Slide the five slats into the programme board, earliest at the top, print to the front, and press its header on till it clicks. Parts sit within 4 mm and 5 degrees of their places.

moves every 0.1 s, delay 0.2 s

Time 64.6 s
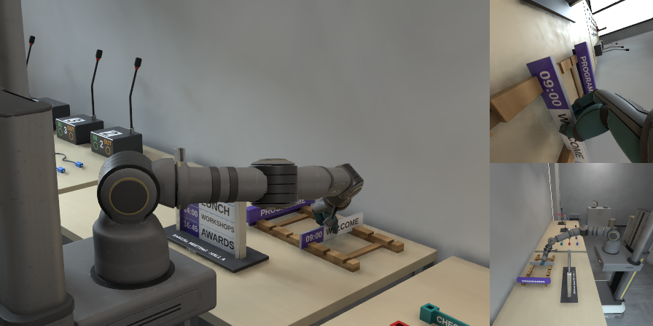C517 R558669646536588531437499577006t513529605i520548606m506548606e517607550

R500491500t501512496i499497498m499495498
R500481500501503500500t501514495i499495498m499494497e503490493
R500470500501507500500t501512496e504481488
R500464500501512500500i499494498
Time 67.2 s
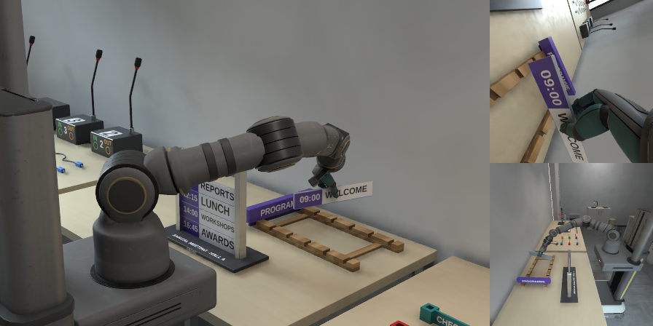C517 R557644647543587523458497591003t513531604i520547605m505547605e517587545

R491451502500520500500
R488451503500521500500
R484453504500521501500
R478456504500521501500
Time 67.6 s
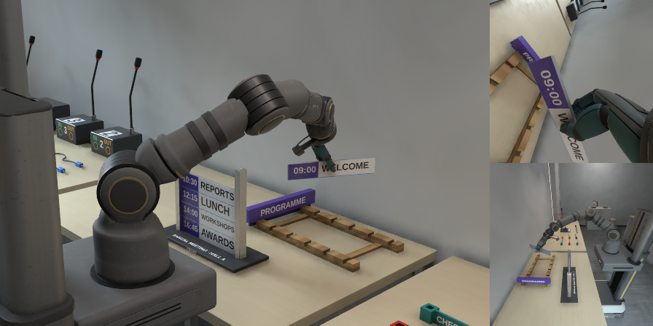C517 R555627647548587512480497598003t513531604i520547605m505547605e510570547

R471461506500521501500e458468515
R464468507500521500500e458474515
R458478507500522500500e460480515
R455487507500522500500
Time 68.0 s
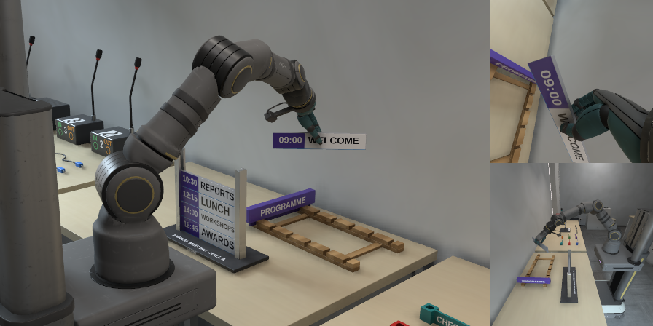C517 R546611649548588499507497600003t513531604i520547605m505547605e494554552

R453494506500521500500
R452498502500521500500
R452499498501521500500
R452499494501522501500i498493497m500495498
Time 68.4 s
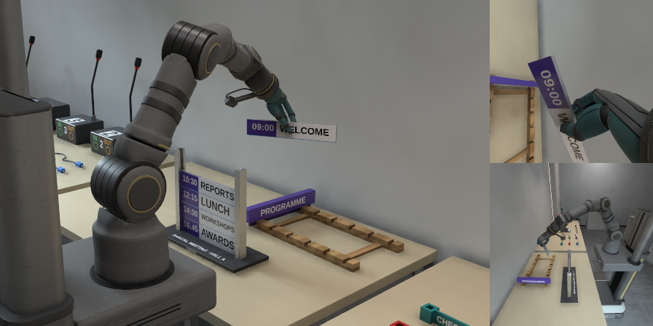C517 R530607651547588487531497595003t513531604i520547605m505547605e480548558

R453500490500521501500
R453499487500521501500
R452500484500519500500
R450500480500515500500
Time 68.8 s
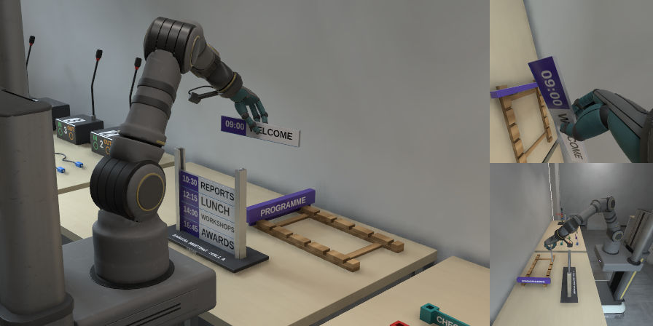C517 R512607649541588476556497583003t513531604i520546605m505547605e471546561

R450503478499509501500
R453507478499504501500
R464512483
R479514489
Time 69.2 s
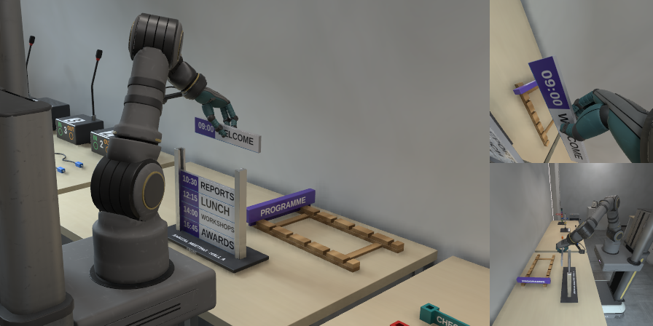C517 R490607640535588468572497570003t513531604i519547605m505547605e465544560

R491511495
hold
hold
hold
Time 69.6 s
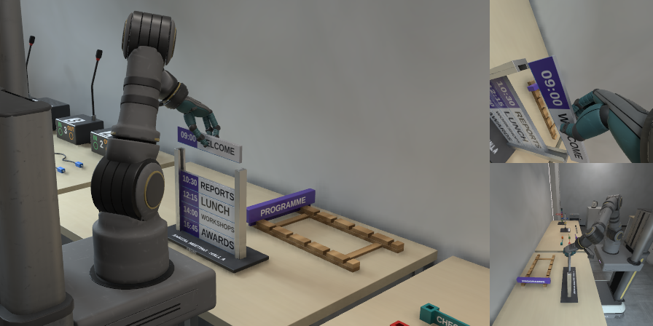C517 R482612637535588467572497569003t513531604i519547605m505547605e462543559

hold
hold
R502500499
hold
R502500500
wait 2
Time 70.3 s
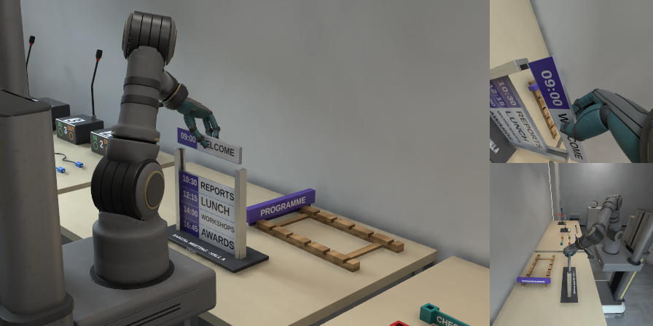C517 R482612637535588467572497569003t513531604i519547605m505547605e462543559

R501499499
hold
R501502500498501498500
R501505500496502495500
R501507501496502495500
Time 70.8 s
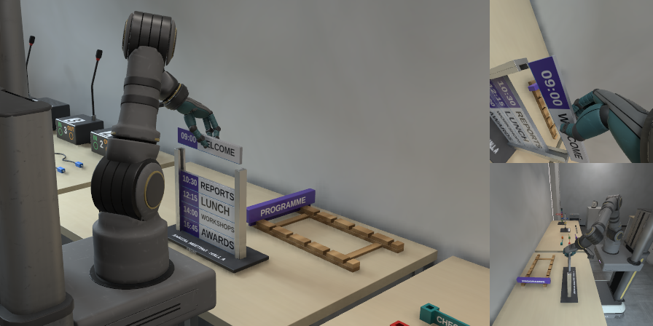C517 R482612637535588467572497569003t513531604i519547605m505547605e462543559

R501506501
R501506500
R500505500
R500505500
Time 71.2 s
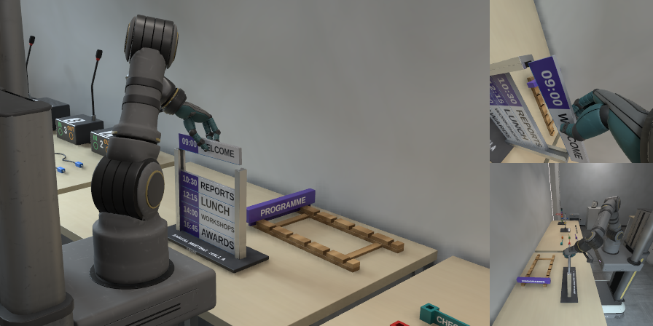C517 R483615637538585463573497568003t513531604i519547605m505547605e462545563

R500505500t500512496i499494498
R501506499501500501500
R501505499
hold
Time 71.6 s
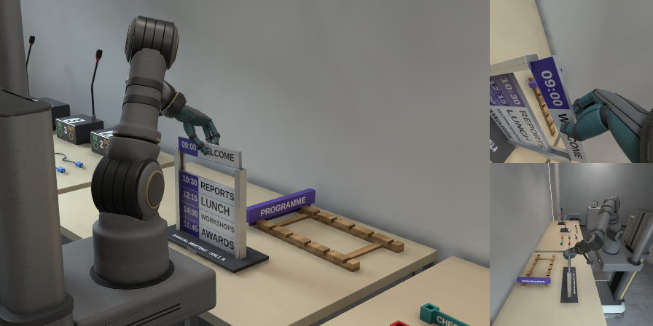C517 R482617637538585463573497568003t512531604i519547605m505547605e462546564

hold
hold
R501504499502500501500
R502508499504501502500
R502514499
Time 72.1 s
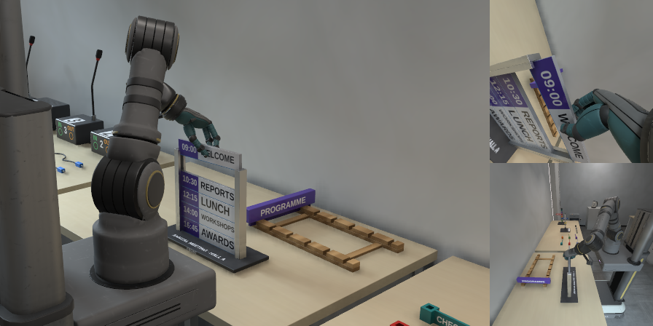C517 R482618637538585464573496568003t512531604i520547605m505547605e462546564

R501517499
R501519499
R501517500
R501513500e505504505
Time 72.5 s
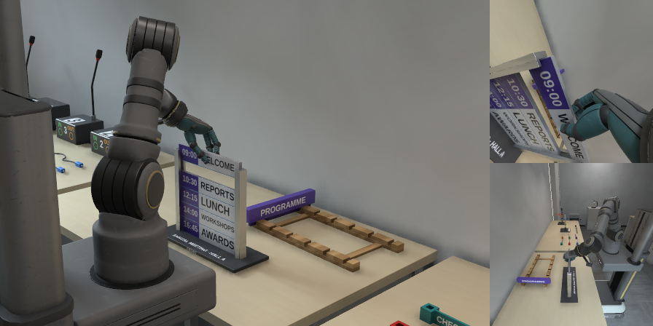C517 R482623637536587466574495567003t512531604i519546605m505547605e463546565

R501508500t501509497i499495498m500496498
R501505499t500503499i500498499m500499499
R501504499t500499500i500501500m500501500
Rt500499500i500501500m500501500
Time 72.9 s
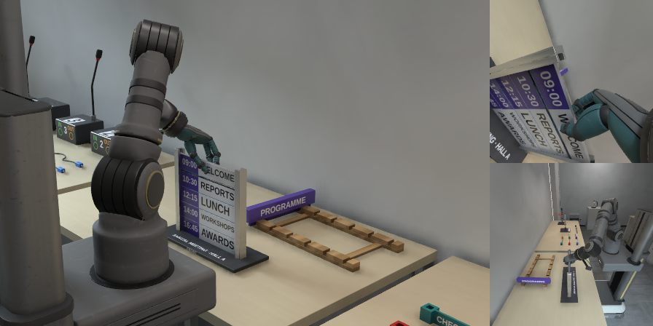C517 R482628637536587466574495567003t512531604i519546605m505547605e464548567

Rt500498500i500502500m500502500
Rt500498500i500503500m500503500
Rt500497500i500503500m500503500
Ri500503500m500503500
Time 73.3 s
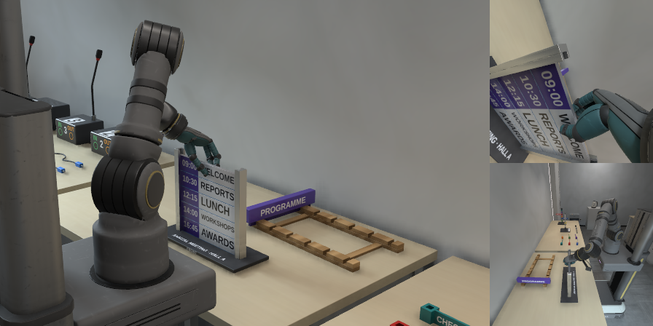C517 R482629637536587466574495567008t512528604i520548605m506549605e464548567

R501496500t501496500i500505500m500504500
R501490500
R502479500500499500500t501496500i500505500m500505500
R505466501500497501500t500492500i500508500m500508500
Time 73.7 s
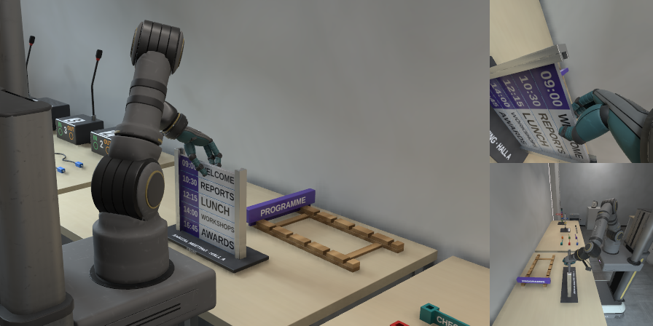C517 R482629637536587466574495567015t512525604i520553605m506553605e464548567

R513460505500492500500t500493500
R523462510500486500500
R533472514499482500500
R539481517500480500500
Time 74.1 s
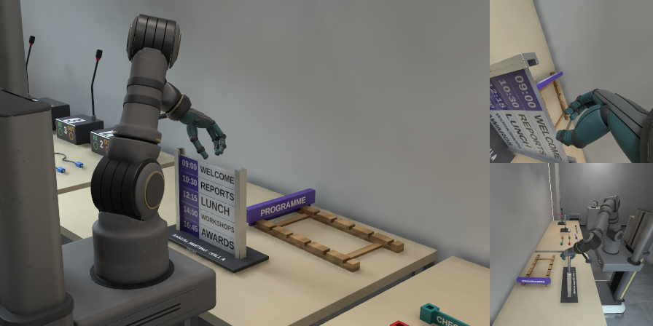C517 R485616638538587469569496572030t512518604i520561605m506561605e463545562

R541490519500479499500
R542495520500479499500
R540499523499479499500
R538500527500479500500
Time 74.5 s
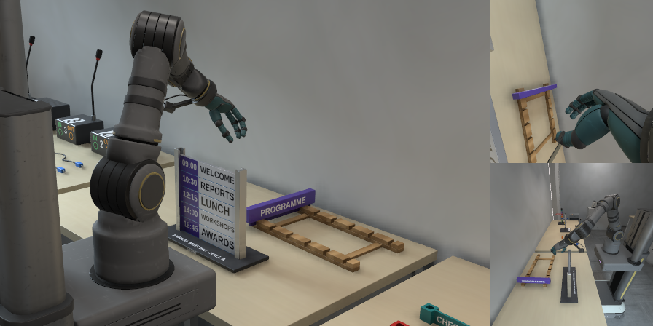C517 R500610646545587479548496588032t512517604i520562605m506562605e466543557

R533500532500479500500
R530500535500479500500
R527500537500478499500
R525500539500478499500
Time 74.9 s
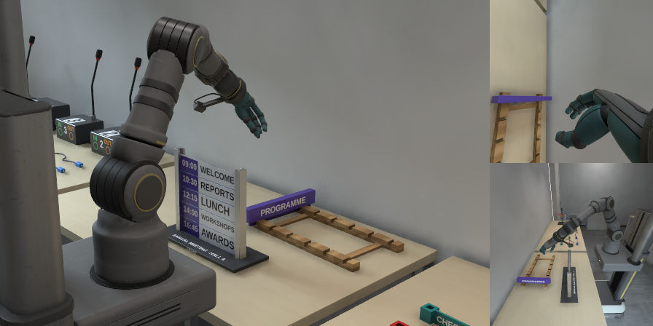C517 R513610657550586491522497597032t512517604i520562605m506562605e473546560

R522505539500479500500
R520513537500479500500
R517524531500479500500
R513534523500479500500
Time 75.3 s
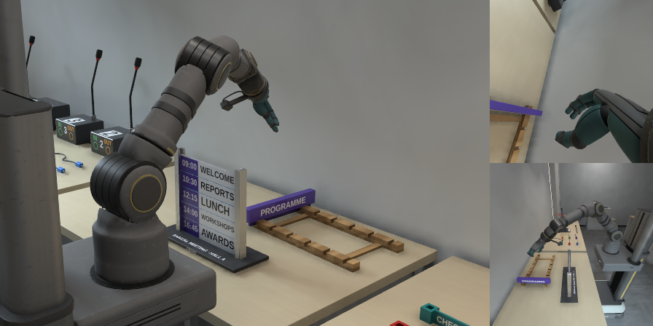C517 R523611672551586504495498600032t512517604i520562605m506562605e485556567

R509541515500479500500
R506545509500478499500
R504546504500478499500
R502546501500479499500
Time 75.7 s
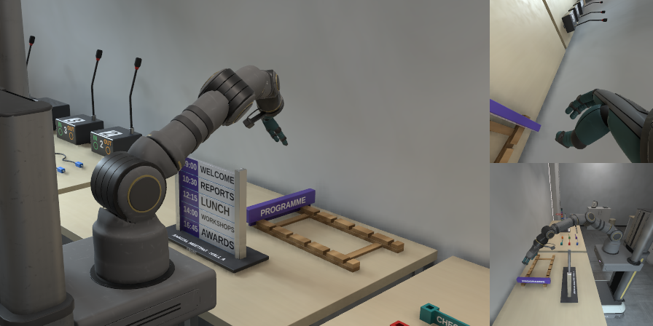C517 R527622680548586516471498596032t512517604i520562605m506562605e495572573

R501546500500480500500
R501546499500483500500
R501540499500487500500
R500529499
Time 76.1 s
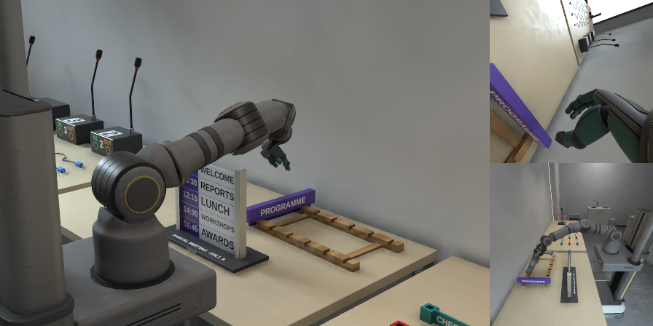C517 R528642682542586530444499583032t512517604i520562605m506562605e502587573

R500517499500497499500
hold
hold
R500499500
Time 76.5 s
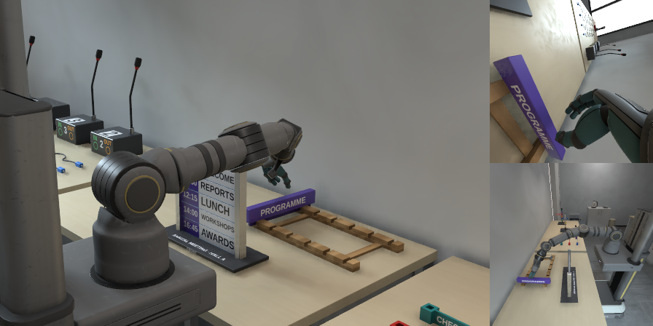C517 R528652682540585533437500577032t512517604i520562605m506562605e503597575

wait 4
R500499499
hold
R500499499
hold
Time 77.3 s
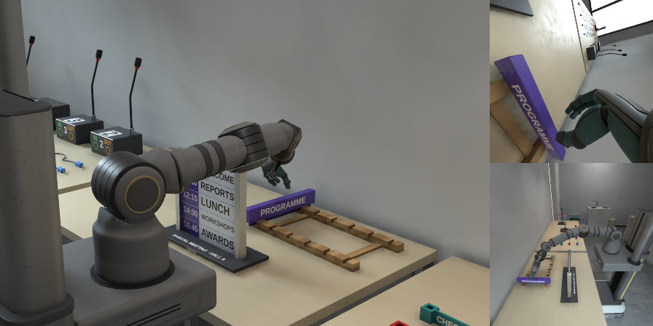C517 R528652682540585533437500577032t512517604i520562605m506562605e503597575

hold
R499505499
R498513500499500500500
R499524500
R499532500499500500500t500503500i500498500m500497500
R500530499t500505500i500496500m500495500
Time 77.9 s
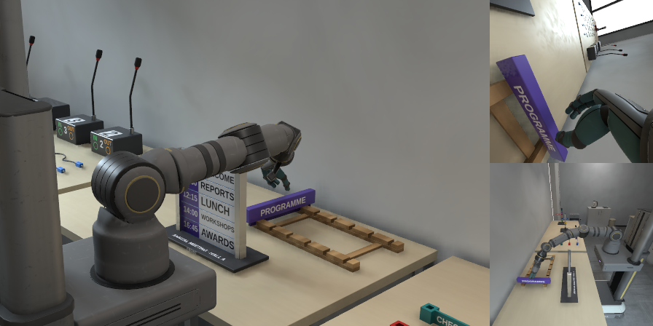C517 R527653682540585533437500577032t512517604i520562605m506562605e503598575

R500521499t500505500i500496500m500495500
R500511499t500505500i500496500m500495500
Rt500504500i500496500m500495500
Rt500504500i500496500m500495500
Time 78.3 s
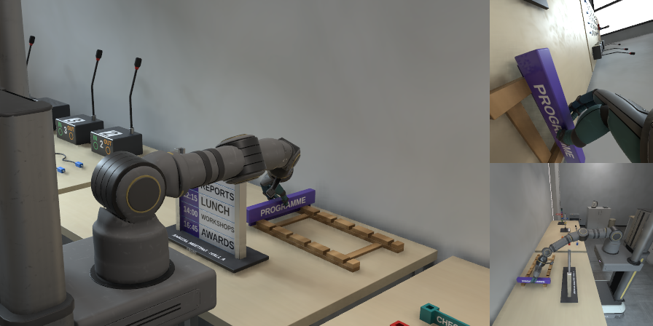C517 R527665682540586532437501577025t512521604i520559605m506558605e502604577

Rt500499500i500496500m499500500
Ri500496500m500501500
Rt501504499i500499500m500497499
Rt501512497i500498499m500494498
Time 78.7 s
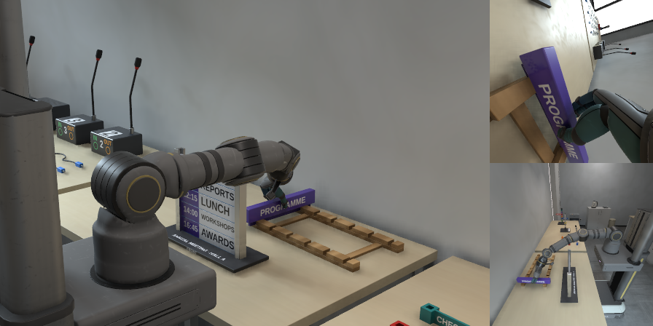C517 R527666682540586532437501577020t512522605i520554605m505554606e501605577

R500496500t502518495i499495498m500491497
R500491500t502518495i499493498e502499498
R500481500500502500500i499493498m499491497
R500470500500507500500m499491496
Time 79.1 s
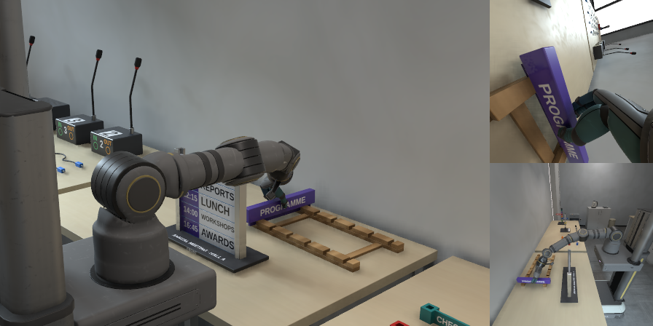C517 R527666682540586532437501577017t513524604i520554605m506554605e501605577

R500463500500512500500
R500461499500515500500t501516495
R500467499501514500500
R500475500501510500500
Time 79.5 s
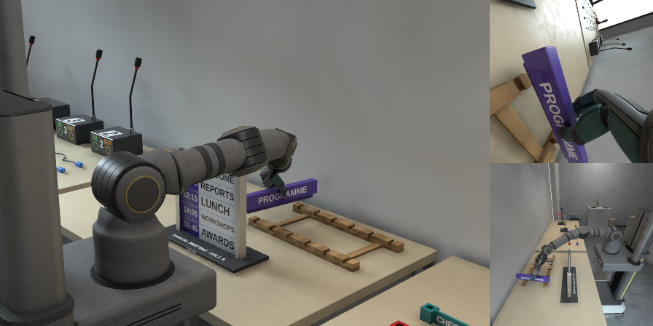C517 R527656682543586529443501582017t513524604i520554605m505554605e503597575

R501484500500506500500
hold
hold
hold
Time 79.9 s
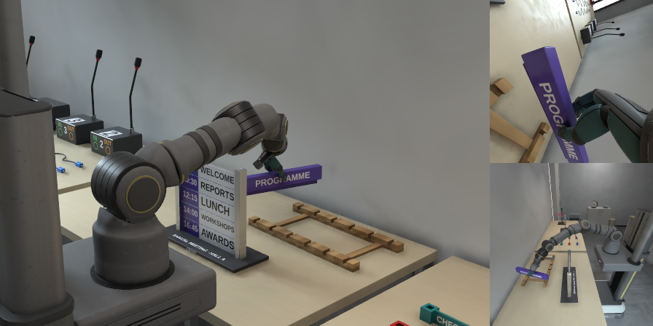C517 R527647682546586523455500589017t513524604i520554605m506553605e501587575

R500493499
R499486499500501500500
R499473499501505500500
R499462499501510500500
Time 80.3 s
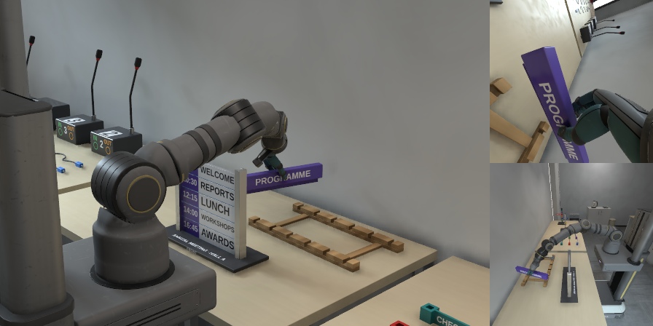C517 R527646682547586522456501590017t513524604i520554605m506553605e501586575

R498453497501515500500
R498449495500518500500
R496449492500520501500
R495449489501521501500
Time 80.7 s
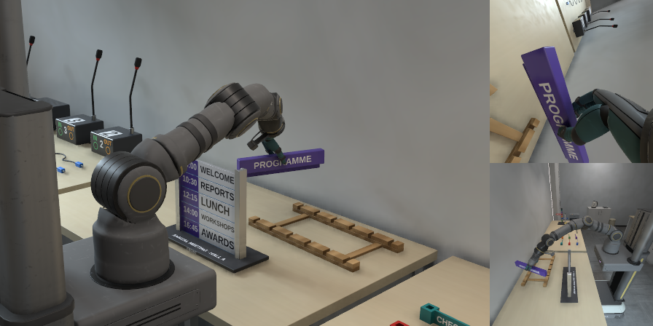C517 R527633682549585518466500594017t513524604i520554605m506553605e497577575

R492452483501521500500
R490456478500521500500e478469488
R486465470500521500500
R483474464500521500500
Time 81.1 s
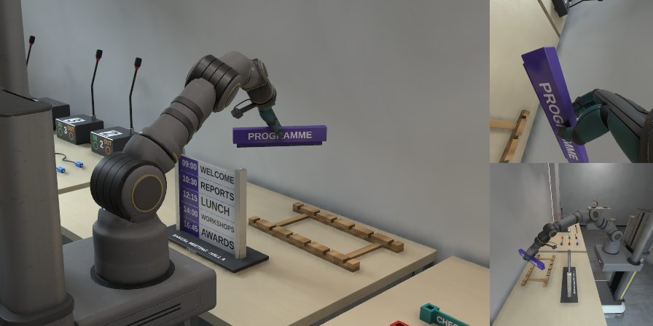C517 R525614677551586505492499600017t513524604i520554605m506553605e487564573

R480485459501521500500
R476493458501520500500
R472498459500520501500
R467500462500521501500
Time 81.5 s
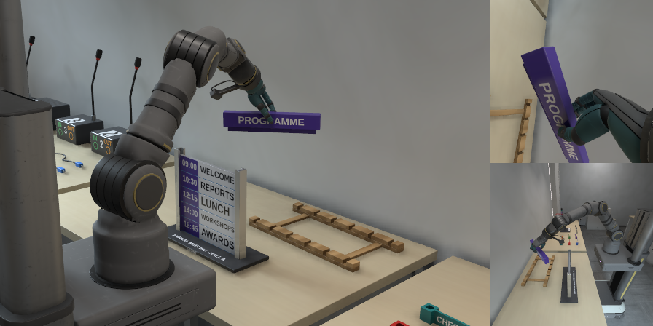C517 R518604664551586492519498598017t513524604i520554605m506553605e478551565

R462501467500521501500
R460501471500521500500
R457501474499521501500
R456501476499520501500
